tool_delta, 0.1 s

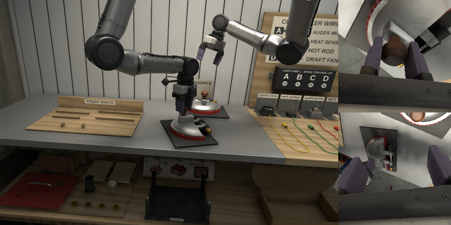R 197 143 1122, -26 96 -4, 87 25 42, 94. L 75 314 892, 0 100 0, 72 0 69, 36. Base. Camera 433, 2 35 94, 100 -5 0

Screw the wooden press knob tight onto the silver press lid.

R500500500 L500500503500500563465 B500500500
